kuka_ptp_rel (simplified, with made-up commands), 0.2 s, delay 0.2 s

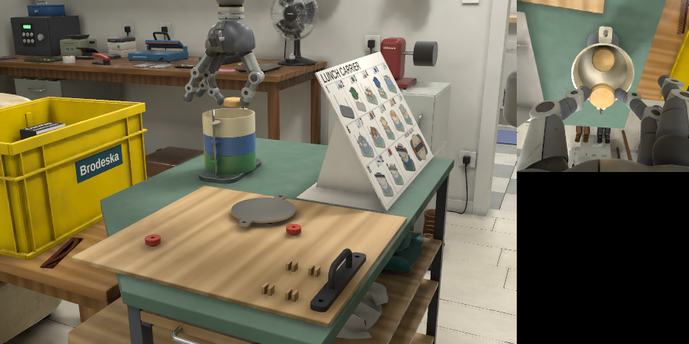R joints 12 59 9 54 -30 78 -31, 788 -95 181, 2 1 -100, 100 9 2, 42, tips 0 -34 176, 30 101 173, 0 31 178, -30 106 172. Torso joints 758. Base. Camera 59 1044 415, 48 -83 -30, -87 -50 -2

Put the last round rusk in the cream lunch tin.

PTP_REL {A1 0.03, A2 0.00, A3 0.00, A4 0.05, A5 0.02, A6 -0.07, A7 0.01}
GRIP(27.4)
